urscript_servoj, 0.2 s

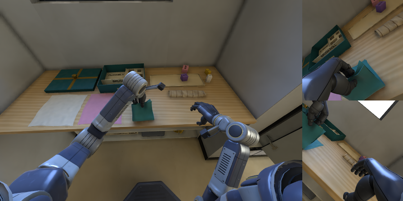R joints 91 -2 -61 127 34 -78 -34, 438 -257 918, 37 7 -93, 91 19 37, 59, tips 15 10 124, 21 84 126, 4 84 125, -13 85 121, -27 87 109. L joints 3 50 -44 91 16 -106 46, 514 23 933, -15 -1 -99, -99 -5 15, 0, tips 16 -43 122, 22 -57 125, 4 -57 124, -13 -53 122, -27 -55 109. Torso joints 555. Base. Camera 112 -5 1415, 67 -4 -74, -5 -100 0
servoj([1.5873, -0.0399, -1.0733, 2.2190, 0.5915, -1.3604, -0.5984]) # right
rq_move(97) # right
set_thumb([0.015, 0.010, 0.124]) # right
set_index([0.021, 0.084, 0.126]) # right
set_middle([0.004, 0.084, 0.125]) # right
set_ring([-0.013, 0.085, 0.121]) # right
set_little([-0.027, 0.087, 0.109]) # right
servoj([0.0545, 0.8782, -0.7638, 1.5919, 0.2776, -1.8574, 0.8038]) # left
rq_move(255) # left
set_thumb([0.016, -0.043, 0.122]) # left
set_index([0.022, -0.057, 0.125]) # left
set_middle([0.004, -0.057, 0.124]) # left
set_ring([-0.013, -0.053, 0.122]) # left
set_little([-0.027, -0.055, 0.109]) # left
set_torso([0.555])
set_base([0.000, 0.000, 0.0000])

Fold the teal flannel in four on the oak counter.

rq_move(96) # right
set_ring([-0.012, 0.084, 0.121]) # right
set_little([-0.027, 0.086, 0.109]) # right
servoj([0.0418, 0.9037, -0.7414, 1.4810, 0.3034, -1.8167, 0.7765]) # left
set_thumb([0.018, -0.056, 0.116]) # left
set_index([0.021, -0.047, 0.121]) # left
set_middle([0.004, -0.053, 0.123]) # left
set_ring([-0.013, -0.054, 0.122]) # left
set_little([-0.027, -0.056, 0.109]) # left
set_base([0.000, 0.000, 0.0002])
